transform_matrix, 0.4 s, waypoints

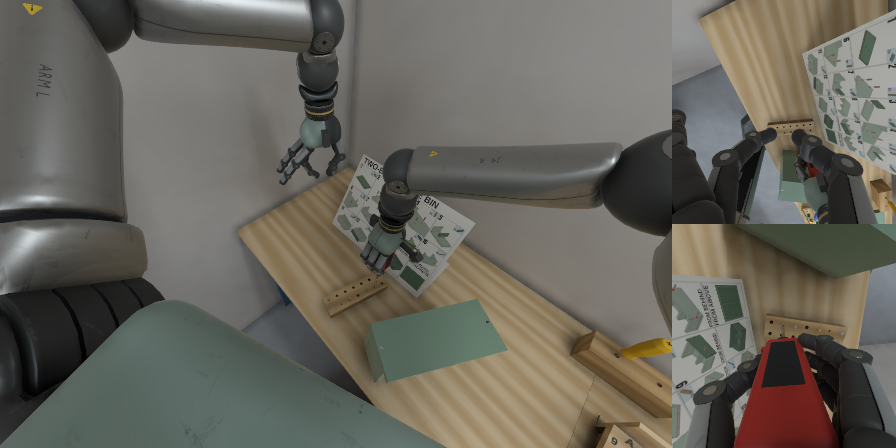R 494 73 199, -2 0 -100, -91 40 2, 35, tips 0 -26 144, 23 24 146, 0 27 146, -23 23 146. L 563 281 377, -1 0 -100, 67 -74 0, 16, tips 0 18 145, 23 -102 129, 0 -16 147, -23 -102 129. Base. Camera 126 35 774, 57 27 -77, 43 -90 0
right matrix: -0.404 -0.915 -0.023 0.494 -0.915 0.404 -0.002 0.073 0.011 0.021 -1.000 0.199; gripper: 0.035; thumb: 0.000 -0.026 0.144; index: 0.023 0.024 0.146; middle: 0.000 0.027 0.146; ring: -0.023 0.023 0.146
left matrix: 0.739 0.674 -0.009 0.563 0.674 -0.739 -0.002 0.281 -0.008 -0.005 -1.000 0.377; gripper: 0.016; thumb: 0.000 0.018 0.145; index: 0.023 -0.102 0.129; middle: 0.000 -0.016 0.147; ring: -0.023 -0.102 0.129
base: 0.000 0.000 0.000

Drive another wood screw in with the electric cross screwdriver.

right matrix: -0.403 -0.915 -0.024 0.494 -0.915 0.403 -0.002 0.065 0.012 0.021 -1.000 0.253; gripper: 0.020; thumb: 0.000 0.011 0.125; index: 0.023 0.003 0.139; middle: 0.000 0.005 0.139; ring: -0.023 0.002 0.138
left matrix: 0.739 0.674 -0.008 0.563 0.674 -0.739 -0.001 0.281 -0.007 -0.005 -1.000 0.378; thumb: 0.000 0.018 0.146
